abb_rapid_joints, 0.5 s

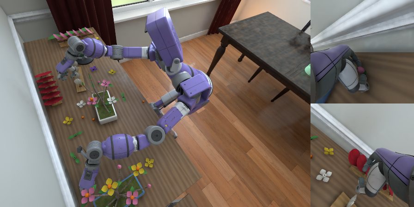R joints 114 32 -35 71 53 -87 5, 712 -234 157, 5 1 -100, 97 26 5, 9, tips 17 30 106, 17 65 108, 6 43 74, -10 40 66. L joints 113 25 -57 43 23 -78 66, 762 357 0, 5 7 -100, -61 -79 -9, 12, tips 18 -28 106, 17 -66 108, 7 -44 74, -10 -40 66. Torso joints 224. Base. Camera 594 555 923, -32 -46 -83, -90 43 11
T_ROB_R: MoveAbsJ [113.6,32.0,-35.2,71.4,52.7,-87.3,5.4], vmax, fine, tool0;
T_ROB_R: g_MoveTo 9.3;
T_ROB_R: Set_thumb [17.4,29.5,106.4];
T_ROB_R: Set_index [17.5,64.5,108.0];
T_ROB_R: Set_middle [5.8,43.1,73.7];
T_ROB_R: Set_ring [-10.1,40.2,65.7];
T_ROB_L: MoveAbsJ [112.8,25.3,-57.3,42.7,23.4,-77.8,65.9], vmax, fine, tool0;
T_ROB_L: g_MoveTo 11.8;
T_ROB_L: Set_thumb [17.5,-28.0,105.9];
T_ROB_L: Set_index [17.3,-66.0,108.1];
T_ROB_L: Set_middle [6.6,-43.6,74.1];
T_ROB_L: Set_ring [-9.9,-40.1,65.7];
Set_torso [224.2];
Set_base [0.0,0.0,0.0];

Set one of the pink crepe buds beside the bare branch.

T_ROB_R: g_MoveTo 9.2;
T_ROB_R: Set_thumb [17.4,29.6,106.3];
T_ROB_R: Set_index [17.3,64.4,107.9];
T_ROB_R: Set_middle [5.7,43.2,73.9];
T_ROB_R: Set_ring [-10.1,40.1,64.9];
T_ROB_L: MoveAbsJ [112.8,25.3,-57.3,42.7,23.4,-77.9,65.9], vmax, fine, tool0;
T_ROB_L: g_MoveTo 5.9;
T_ROB_L: Set_thumb [17.5,-31.0,106.9];
T_ROB_L: Set_index [18.3,-61.0,108.1];
T_ROB_L: Set_middle [6.6,-43.6,74.2];
T_ROB_L: Set_ring [-9.9,-40.1,65.8];
